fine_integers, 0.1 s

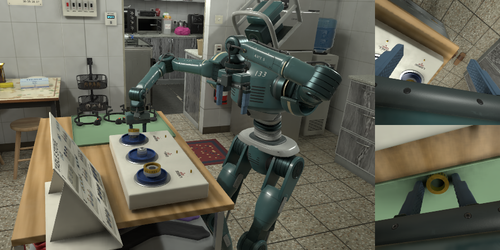R 408 -397 16, -1 0 -100, 95 -32 -1, 49. L 332 118 297, 0 0 -100, 0 100 0, 110. Base. Camera 1145 882 632, -59 -73 -35, -79 62 4
40791,-39740,1647,-25475,-18287,110,4866,33221,11839,29658,-6,31415,-33,11000,0,0,0

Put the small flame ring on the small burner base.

40762,-39757,1631,-25469,-18292,101,2566,33222,11831,29655,-5,31418,-31,11000,-3,-3,-3
